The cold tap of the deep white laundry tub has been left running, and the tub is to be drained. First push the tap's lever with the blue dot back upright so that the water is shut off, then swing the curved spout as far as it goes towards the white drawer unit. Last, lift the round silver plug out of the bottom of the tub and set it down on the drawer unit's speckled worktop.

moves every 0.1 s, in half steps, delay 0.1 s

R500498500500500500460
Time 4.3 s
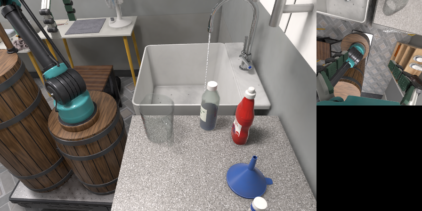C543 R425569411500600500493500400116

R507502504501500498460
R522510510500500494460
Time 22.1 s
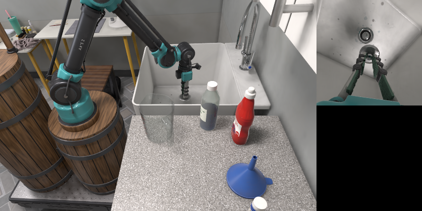C543 R523696479499600500525500403019

R479410438498514499500
R479412438498512499500
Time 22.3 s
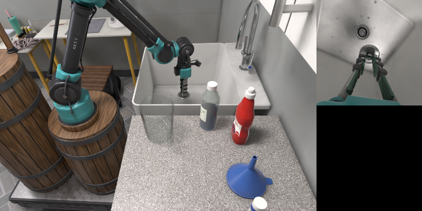C543 R521686472499600500520500402019

R479412438501512498500
R479410438500514500500
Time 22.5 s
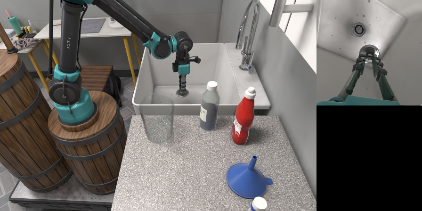C543 R519677465499600500516500401019

R479410438498514499500
R479410438498512499500
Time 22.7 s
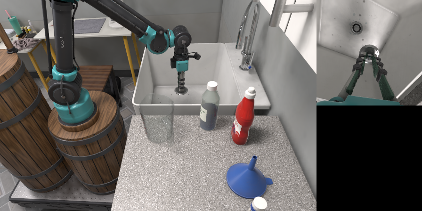C543 R516667459499600501510501401019

R478410440498512499500
R478410440500514500500
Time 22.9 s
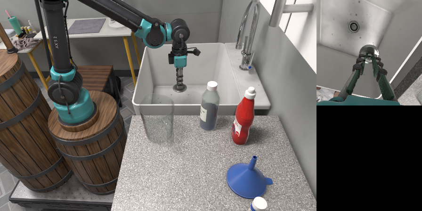C543 R514658452500600500506500400019

R479412438500514500500
R479412438498512499500
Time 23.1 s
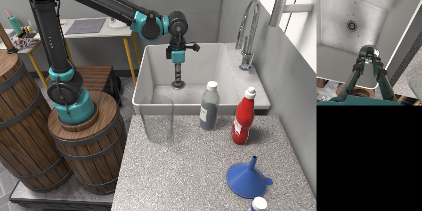C543 R512648445500600501501501400019

R479410438498512499500
R479410438498514499500
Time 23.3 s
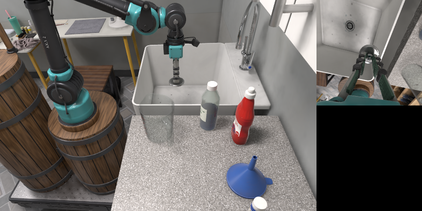C543 R510639439500600500496500400019

R479412438498514499500
R477418433500514500500
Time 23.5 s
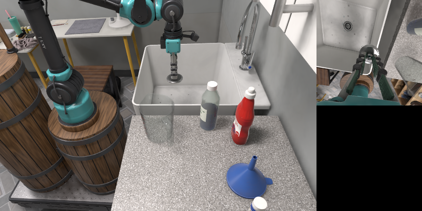C543 R508629432500600500491500400019

R475426424500516500500
R472436416497520501500
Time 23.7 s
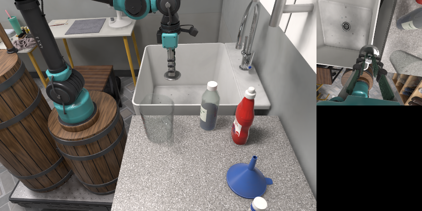C543 R505620425500600501486501401019

R470446409497522501500
R467460404498522499500
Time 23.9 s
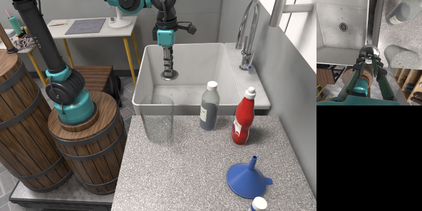C543 R502614415500600501478501402019

R467472400498522499500
R466482397497524501500
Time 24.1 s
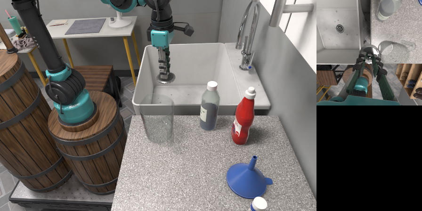C543 R499610405500600501470501405019

R466490397497526501500
R466498397497526501500
